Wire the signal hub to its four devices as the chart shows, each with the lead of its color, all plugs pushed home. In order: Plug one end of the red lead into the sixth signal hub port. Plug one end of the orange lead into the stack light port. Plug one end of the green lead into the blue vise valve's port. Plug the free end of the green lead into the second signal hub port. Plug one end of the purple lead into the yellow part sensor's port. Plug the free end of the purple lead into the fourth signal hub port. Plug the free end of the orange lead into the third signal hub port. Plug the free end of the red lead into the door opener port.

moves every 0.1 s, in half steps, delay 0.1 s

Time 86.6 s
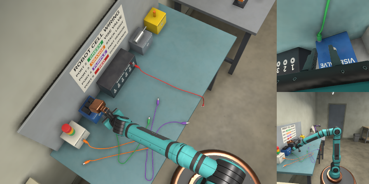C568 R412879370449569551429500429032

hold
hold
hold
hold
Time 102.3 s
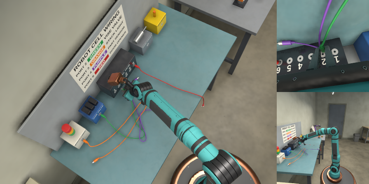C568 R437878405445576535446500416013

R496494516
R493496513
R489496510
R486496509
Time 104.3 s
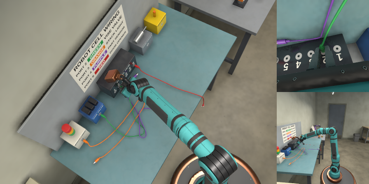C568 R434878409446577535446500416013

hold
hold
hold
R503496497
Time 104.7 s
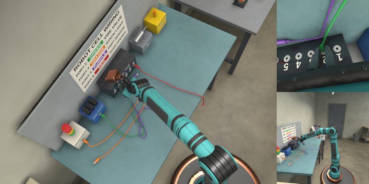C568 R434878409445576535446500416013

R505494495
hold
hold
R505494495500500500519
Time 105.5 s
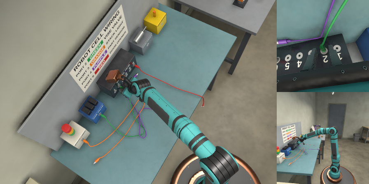C568 R435877409445576535446500416032

R513486491500502500500
R525472481500506500500
R537466474500518500500
R544468471500532500500
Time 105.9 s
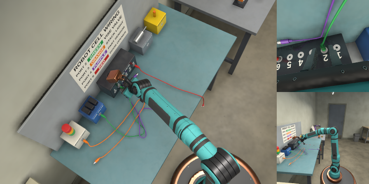C568 R437875407445576536445500417032

R548472470500542500500
R551476469500548500500
R553478469502550500500
R553482467502550500500
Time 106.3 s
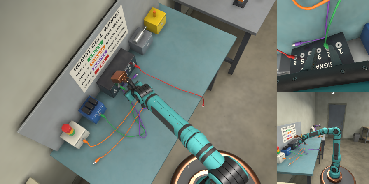C568 R444871403455576547428499431032

R553484467502552500500
R555484468502552500500
R555488468500552498500
R557488468500552498500
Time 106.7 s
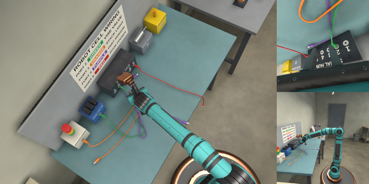C568 R453869398469576558411500454032

R555490466500552498500
R557492466502552500500
R557492466502552500500
R557494466502552500500
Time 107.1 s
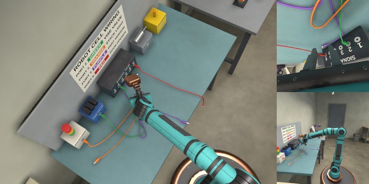C568 R462868393487575564402500481032

R555494466500552498500
R556496464500552498500
R556496464500552498500
R556498464500550500500
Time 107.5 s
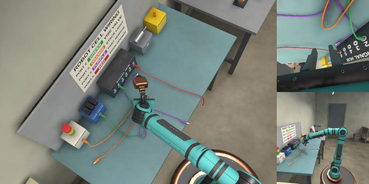C568 R471867388506575566400500509032

R556500464498550500500
R558500465498552500500
R558500465499552498500
R556502464499552498500
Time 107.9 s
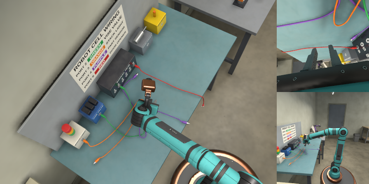C568 R478867383521575563406499533032

R556502464499552498500
R556504462499552498500
R556504462498552500500
R556504462498552500500
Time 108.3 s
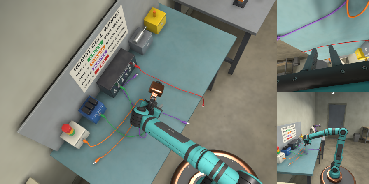C568 R488868377540575553421500561032

R554504462498552500500
R554504462499552498500
R554506462499552498500
R554506462499552498500
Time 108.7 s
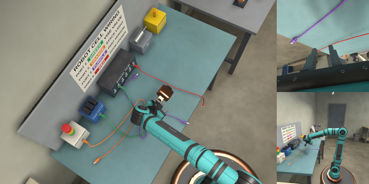C568 R497868372553575540441499581032

R554508462498552500500
R554508462498550500500
R554510464498550500500
R554510464498552500500
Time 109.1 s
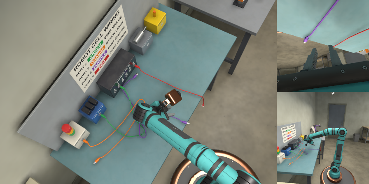C568 R506870366562575523466499594032

R552512463498552500500
R552514463498552500500
R550516463498552500500
R550518465498550500500
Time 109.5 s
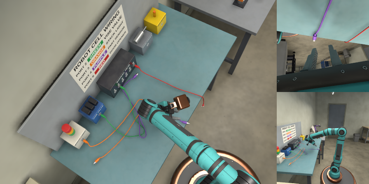C568 R514872361566575504494499600032

R547520466498550500500
R545522468498548500500
R535524475498542500500
R523522481499532498500
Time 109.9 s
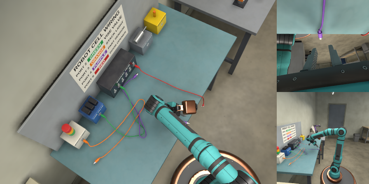C568 R522876356565575486521500598032

R513516489500520498500
hold
R503502497500504500500
hold
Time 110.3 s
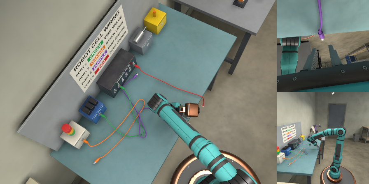C568 R524878354564574478532500595032

hold
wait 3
R500500500
hold
hold
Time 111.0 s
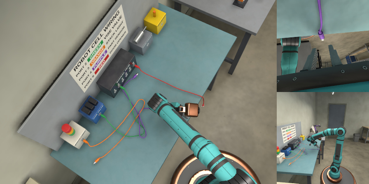C568 R524879354564574478533500595032

hold
hold
R500518500
R499536504500498500500
R499548504
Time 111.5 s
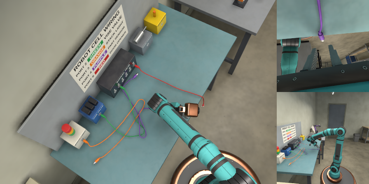C568 R524880354564574478533500595032

R500546502
R500536500
R500524498
hold
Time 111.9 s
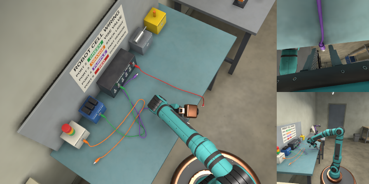C568 R524887355564574478532500595032

R500504498
hold
R500498500500500500468
hold
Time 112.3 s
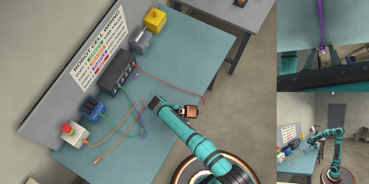C568 R524889355564574478532500595031

hold
hold
hold
hold
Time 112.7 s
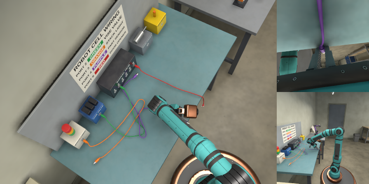C568 R524888355564574478532500595013

hold
R513484507502498500500
R526468521502496500500
R549454543501488502500
R569446564500480500500
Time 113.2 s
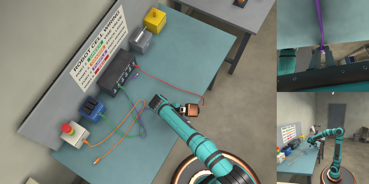C568 R526886357564574479531500595013

R585448582500472500500
R595452593500468498500
R600458598502466499500
R603462603502466499500
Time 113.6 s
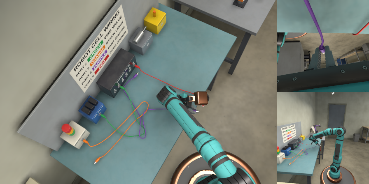C568 R539878370565575488517501599013

R603468603502466499500
R603472603502466499500
R603474603502466499500
R605476603502466499500
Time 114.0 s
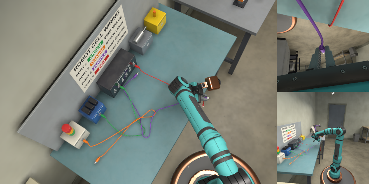C568 R555873387566575500499501600013

R605480603502466499500
R605482603502464499500
R605482601502466500500
R605482601502466500500
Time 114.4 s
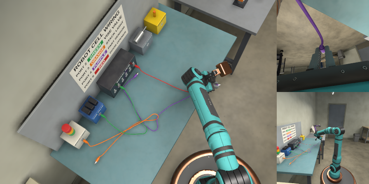C568 R571871404565575512480501598013

R605484601502466500500
R606486599502466499500
R606488597502466499500
R608490598502466499500
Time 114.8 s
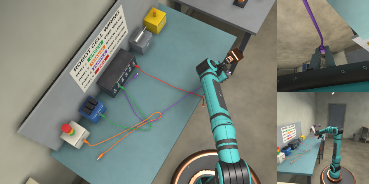C568 R587869421561576524463501593013

R609490596502466499500
R611490595502466499500
R611490593502466500500
R612492591502468500500
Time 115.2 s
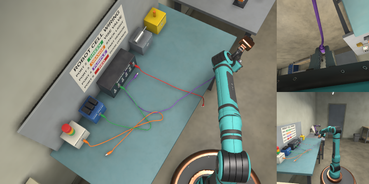C568 R604867437555576534446501584013

R613492585502468500500
R611494578502470499500
R598494563502474499500
R579496546502478499500
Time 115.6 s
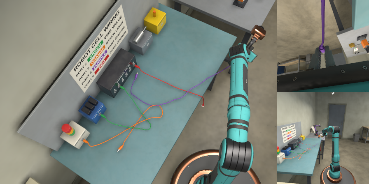C568 R620867449549576542434501575013

R551496527
hold
R510496502
hold
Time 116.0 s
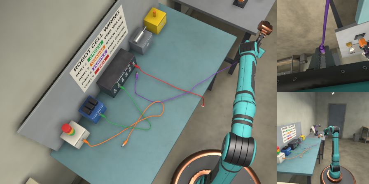C568 R630867455545576547427500568013

hold
hold
R519496515
R537494536500498500500
R555494569500486502500
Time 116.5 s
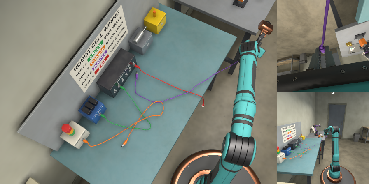C568 R631866457545575548427500568013

R560494595500472500500
R528494616502460500500
R483494621502454499500
R428496610502450499500
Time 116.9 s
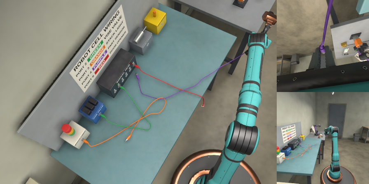C568 R638866472537576553418501557013

R386500588502448500500
R361502565502448500500
R349502548501446502500
R343506538501446502500
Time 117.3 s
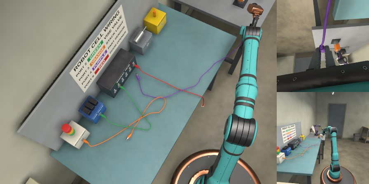C568 R621867486522576561405501532013

R338508531501446502500
R338508525501448502500
R337508520501448502500
R337506518501446502500
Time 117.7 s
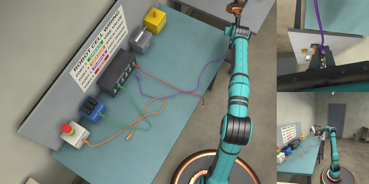C568 R596869492503576565400501504013

R336508516500446502500
R336508516500446502500
R336510516500446502500
R336510516500446502500
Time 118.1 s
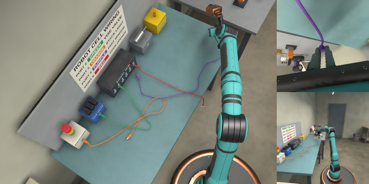C568 R570870495484576563403501475013

R336510514501448502500
R338510515501448502500
R340512517501448502500
R341514521500446502500
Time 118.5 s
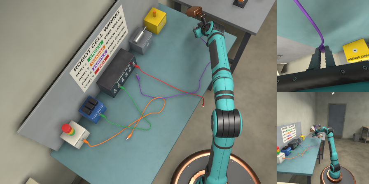C568 R544873498467576556414501448013

R342514524500448502500
R345516529500448502500
R352516532500450502500
R377516534500460502500
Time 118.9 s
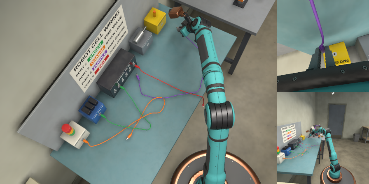C568 R520876502452576544432501426013

R404514532500472502500
R440506520500484502500
hold
hold
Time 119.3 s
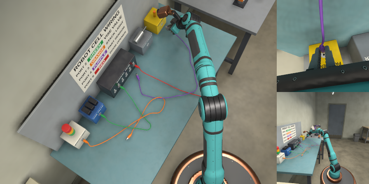C568 R505878507446576536445500417013

hold
hold
R496496509501498502500
R493496519503496505500
R491496520
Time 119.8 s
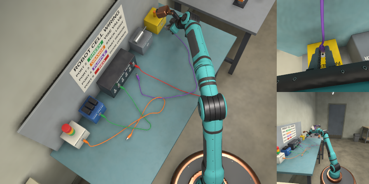C568 R504878508445576536445500416013

R488496516
R487494509
R484494506
R484496508
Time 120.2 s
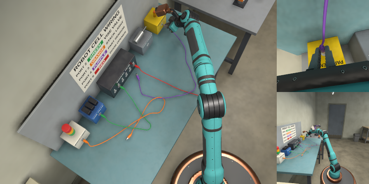C568 R502878511443574536447500415013

R481496512
R481496512
R481498510
hold
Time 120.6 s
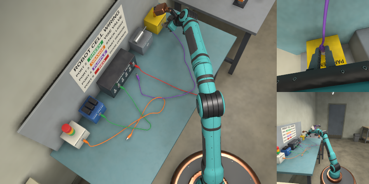C568 R500878512444575535447499415013

hold
hold
R498498500
R503498497
hold
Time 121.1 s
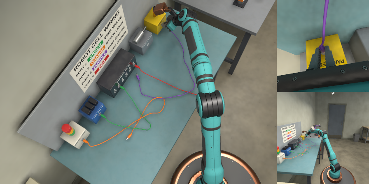C568 R499878513444575535447499415013

hold
hold
hold
R499496496500498500519
hold
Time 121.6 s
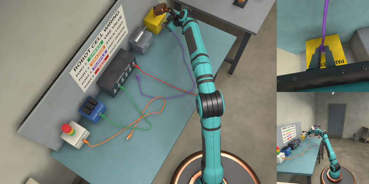C568 R499878512443574536447500415013

R501496496
hold
R503494495
R512484486
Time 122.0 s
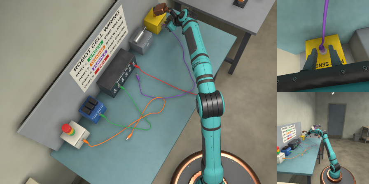C568 R499878512443574535447500415032

R522472470
R526456443502504500500
R523446415502508500500
R506448390502512500500
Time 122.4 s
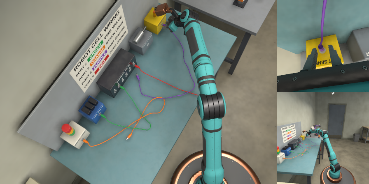C568 R502875509443574536447500415032

R491456376501514502500
R473468372501516502500
R461476371501518502500
R448482372501518502500
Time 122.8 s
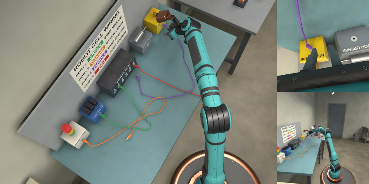C568 R502868491445573541441500419032

R444488373501516502500
R437494376501516502500
R435498377502516500500
R430502380502516500500
